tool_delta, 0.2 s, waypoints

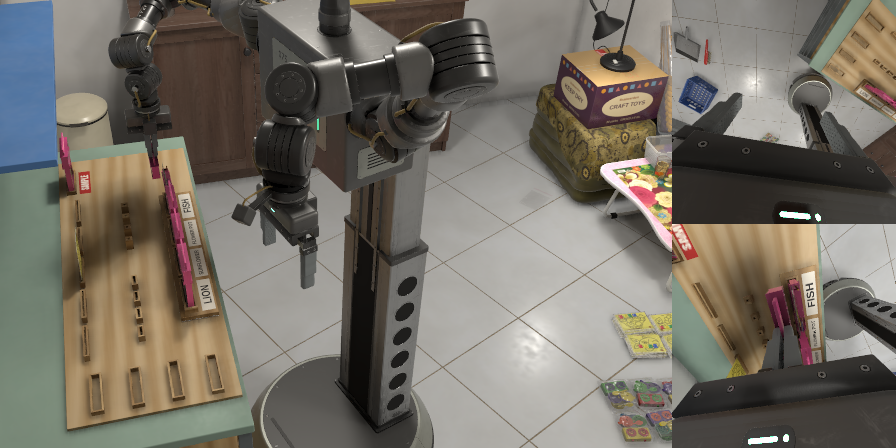R -453 1222 1821, -1 100 0, 96 1 27, 3. L -58 867 996, 0 100 0, -54 0 84, 110. Base. Camera 1439, 1 62 78, 100 -2 0

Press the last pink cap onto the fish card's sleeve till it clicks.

R499509500500500500497 B500500500
